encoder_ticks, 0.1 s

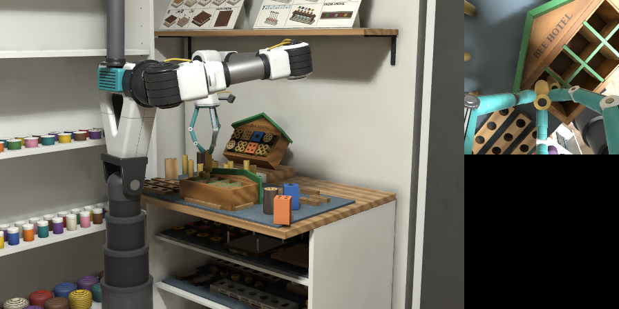R joints 102 24 -92 120 -81 89 76, 326 14 1004, 1 -2 -100, -94 -34 0, 17, tips 0 -14 199, 13 8 199, -12 8 199. Torso joints 356. Base. Camera -899 -1743 1370, 59 79 -18, 80 -60 0
3214,2316,998,3410,1124,3056,2914,17,0,-14,199,13,8,199,-12,8,199,356,0,0,2048

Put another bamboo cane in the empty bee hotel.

3181,2302,968,3405,1082,3036,2921,2,0,-5,196,1,0,195,0,0,194,356,0,0,2048
